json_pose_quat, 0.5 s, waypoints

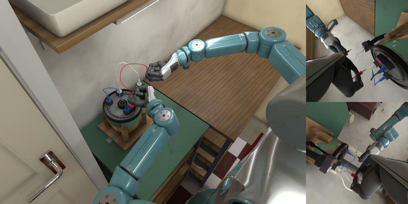R 626 -51 273, 85 48 -23, -49 87 3, 0, tips 18 37 106, 19 53 108, 6 45 63. L 594 68 266, 90 35 -26, -36 93 2, 0, tips 18 -37 106, 19 -53 108, 6 -46 62. Base. Camera 180 386 911, 40 -44 -80, -73 -68 0
{"right": {"position": [0.626, -0.051, 0.273], "rotation": [0.597, -0.189, 0.762, 0.165], "gripper": 0.000, "thumb": [0.018, 0.037, 0.106], "index": [0.019, 0.053, 0.108], "middle": [0.006, 0.045, 0.063]}, "left": {"position": [0.594, 0.068, 0.266], "rotation": [0.596, -0.141, 0.782, 0.119], "gripper": 0.000, "thumb": [0.018, -0.037, 0.106], "index": [0.019, -0.053, 0.108], "middle": [0.006, -0.046, 0.062]}, "base": [0.000, 0.000, 0.000]}

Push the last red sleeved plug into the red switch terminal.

{"right": {"position": [0.647, -0.057, 0.277], "rotation": [0.597, -0.190, 0.762, 0.165], "gripper": 0.001, "thumb": [0.020, 0.052, 0.097], "index": [0.022, 0.039, 0.099], "middle": [0.006, 0.045, 0.064]}, "left": {"position": [0.603, 0.063, 0.257], "rotation": [0.605, -0.163, 0.768, 0.133], "thumb": [0.020, -0.052, 0.097], "index": [0.023, -0.036, 0.095], "middle": [0.006, -0.046, 0.060]}}
